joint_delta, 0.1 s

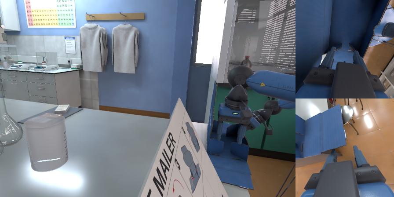R joints -1 -27 88 18 -17 -5, 366 -193 761, 71 10 -70, -8 -97 -22, 55. L joints -13 6 92 4 -97 -79, 459 109 872, 0 -7 -100, -100 4 0, 58. Torso joints 779. Base. Camera 609 737 1167, 24 -93 -26, -97 -25 3

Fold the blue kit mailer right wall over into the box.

R502520491490485510500 L504507470499515499502 T499 B500500500
